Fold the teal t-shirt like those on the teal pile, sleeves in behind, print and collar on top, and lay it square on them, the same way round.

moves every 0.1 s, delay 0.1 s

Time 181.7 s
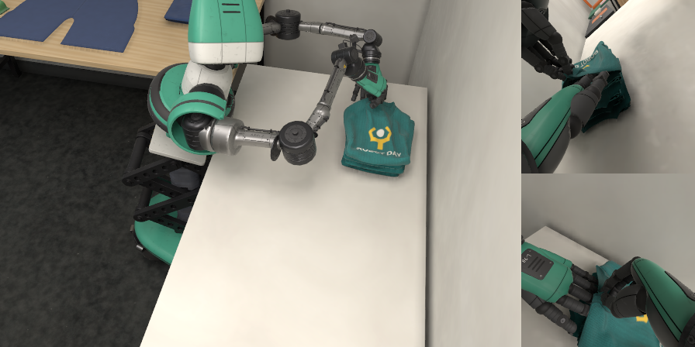C548 R587775578505598520597500477000t516546622i521558626m504553624r487550622l472552609e520748500 L586800598498598481509519598029t555396575i527357597m504347602r482355598l460377585e522768674

L497502492
hold
hold
L500499500
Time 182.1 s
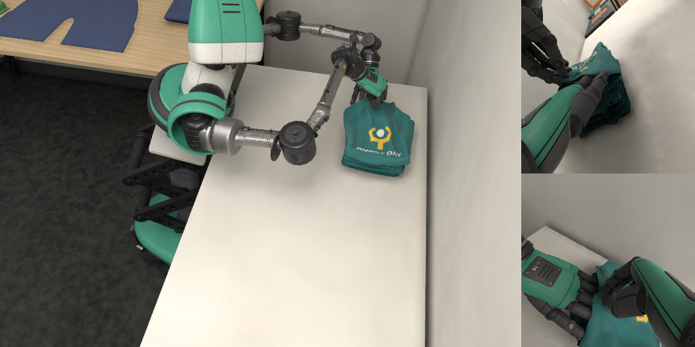C548 R587775578505598520597500477000t516546622i521558626m504553624r487550622l472552609e520748500 L585801595498598481509519598029t555396575i527357597m504347602r482355598l460377585e522769673

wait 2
L500500500
L500501500
hold
L500501500
L499501500
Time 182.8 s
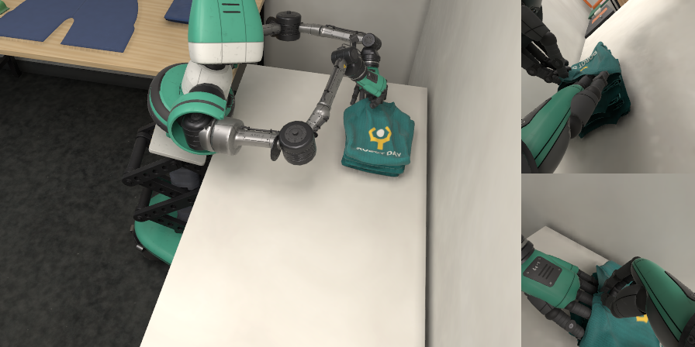C548 R587775578505598520597500477000t516546622i521558626m504553624r487550622l472552609e520748500 L585801595498598481509519598029t555396575i527357597m504347602r482355598l460377585e522769673

L499501500
L500501500
L500501500
L500501500
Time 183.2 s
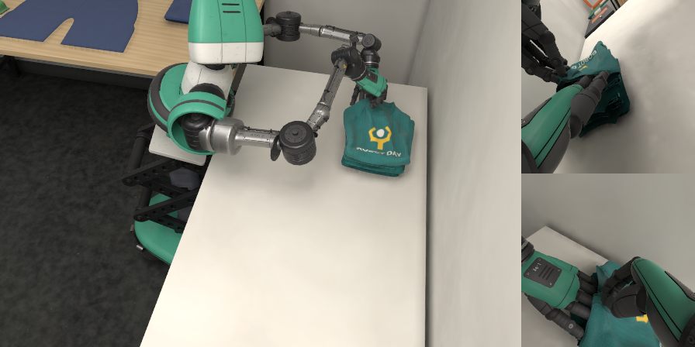C548 R587775578505598520597500477000t516546622i521558626m504553624r487550622l472552609e520748500 L585802595498598481509519598029t555396575i527357597m504347602r482355598l460377585e522770673

L500501500
L499501500
L499501500
L500501500
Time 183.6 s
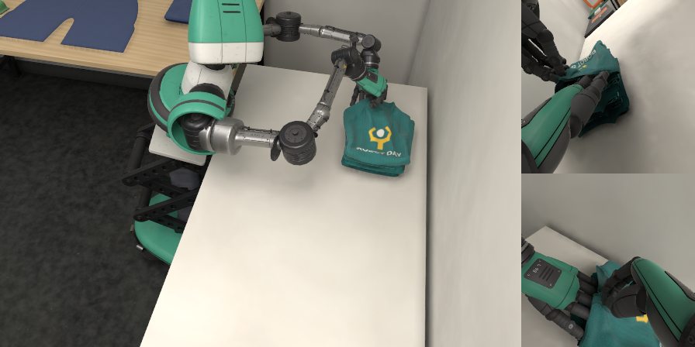C548 R587775578505598520597500477000t516546622i521558626m504553624r487550622l472552609e520748500 L585803595498598481509519598029t555396575i527357597m504347602r482355598l460377585e522770673

L500501500
hold
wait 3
L500501500
hold
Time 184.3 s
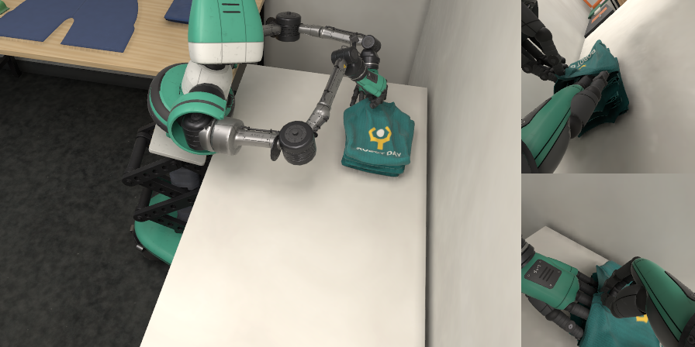C548 R587775578505598520597500477000t516546622i521558626m504553624r487550622l472552609e520748500 L585803595498598481509519598029t555396575i527357597m504347602r482355598l460377585e522770673

L499501500
L499501500
L500502500
L500502500
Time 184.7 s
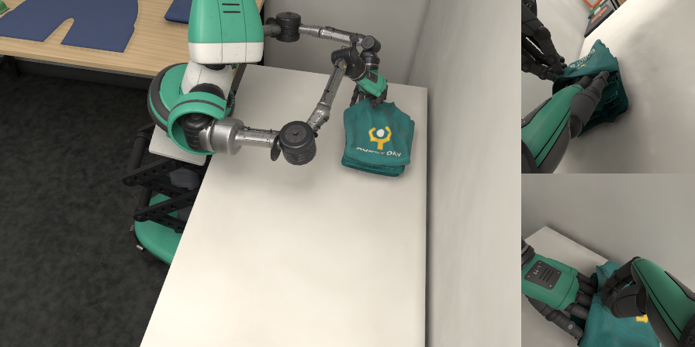C548 R587775578505598520597500477000t516546622i521558626m504553624r487550622l472552609e520748500 L585804595498598481509519598029t555396575i527357597m504347602r482355598l460377585e522770673

hold
L500501500
L500501500
L499501500
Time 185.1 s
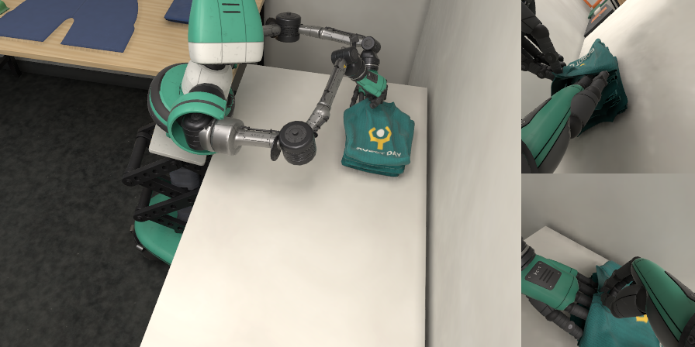C548 R587775578505598520597500477000t516546622i521558626m504553624r487550622l472552609e520748500 L585804595498598481509520598030t555396575i527357597m505346602r482355598l460377585e522771673

hold
L500500500
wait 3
L500501500m500501501
hold
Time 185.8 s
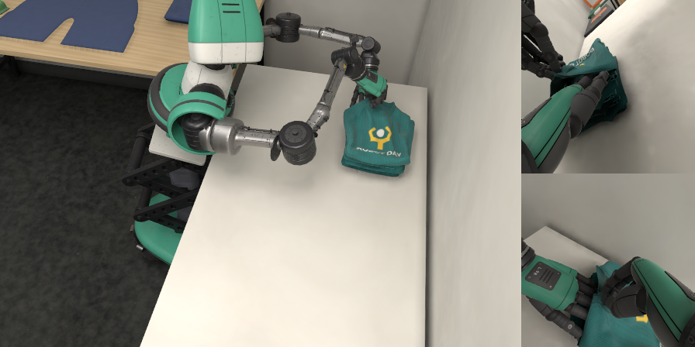C548 R587775578505598520597500477000t516546622i521558626m504553624r487550622l472552609e520748500 L585805595498598480509520598030t555396575i527357597m505346601r482355598l460377585e522771673

L499501500
Lm499501502
L500501500
Lm500502502
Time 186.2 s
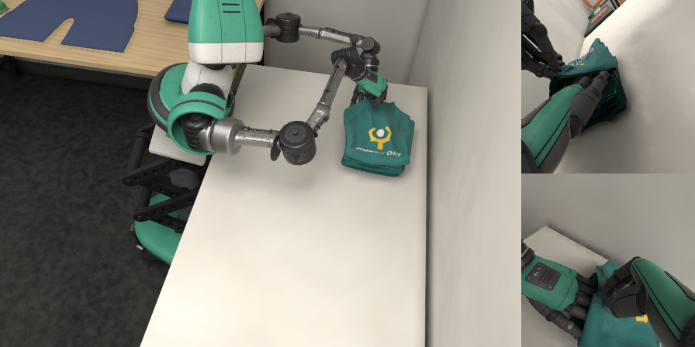C548 R587775578505598520597500477000t516546622i521558626m504553624r487550622l472552609e520748500 L585805595498598480509520598030t555396575i527357596m504346601r482355598l460377585e522771673

Lm500502502
L501501499m500502502
L503501499
L504500499i499500501
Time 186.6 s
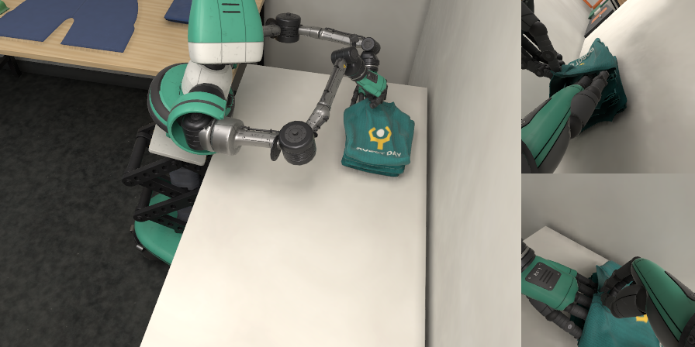C548 R587775578505598520597500477000t516546622i521558626m504553624r487550622l472552609e520748500 L585805595498598480510520597030t555396575i527356596m505346601r482355598l460377585e522771672

L505500499m499503503
L507501499m498503503
L508501498
L508501498
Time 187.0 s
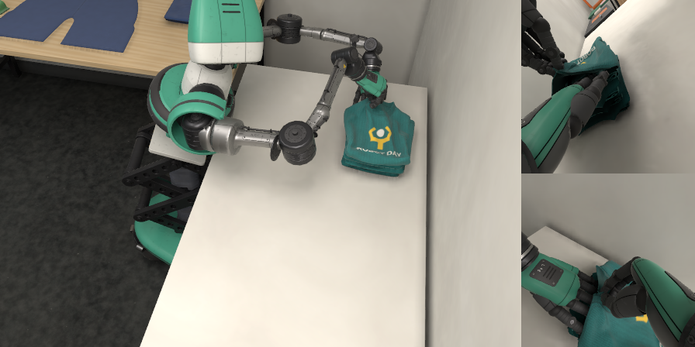C548 R587775578505598520597500477000t516546622i521558626m504553624r487550622l472552609e520748500 L587805595498598480510520597030t555396575i526356597m506346601r482355598l460377585e523771671

L509500498
L509501498m497503504
L509501498i500500499
L508501499m496503504
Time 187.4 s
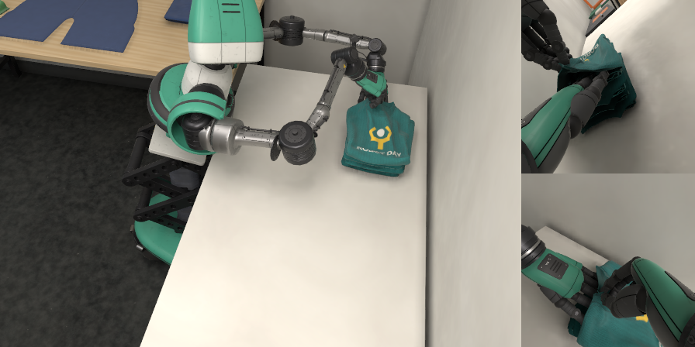C548 R587775578505598520597499477000t516546622i521558626m504552624r487550622l472552609e520748500 L590805594498598480510520597030t555396575i526356597m506346601r482355598l460377585e525771667

L507501499i501500500m496504504
L505501499
Lm496504504
hold
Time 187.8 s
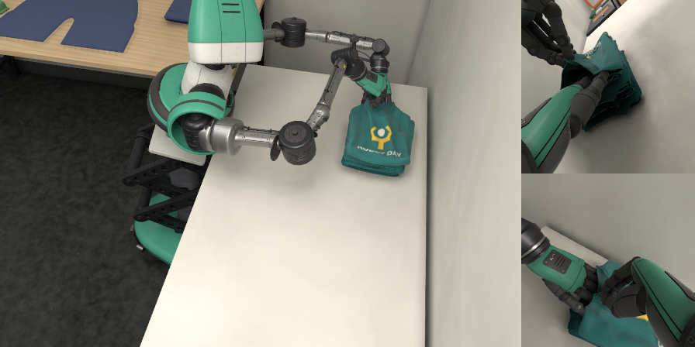C548 R586775578505598520597499477000t516546622i521558626m504552624r487550622l472552609e520748500 L593805593498598480510520597030t555396575i527356596m505346601r482355598l460377585e527771664

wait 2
Lm496504505
L502501500
L503500500
L505500499
L506501499m497505504
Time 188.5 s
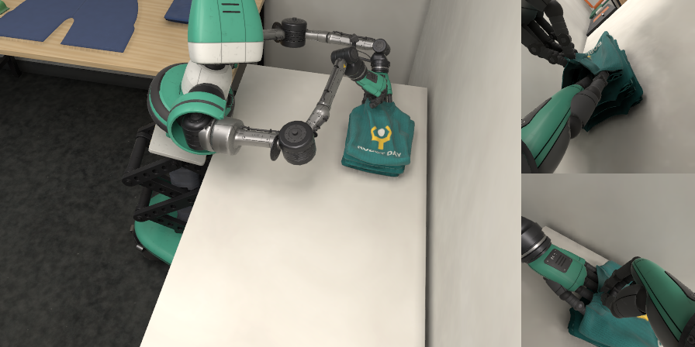C548 R586775578505598520597499477000t516546622i521558626m504552624r487550622l472552609e520748500 L594805593498598480510520597030t555396575i527356597m504346602r482355598l460377585e527771664

L507501499
L508501499
L509501499
L508501498
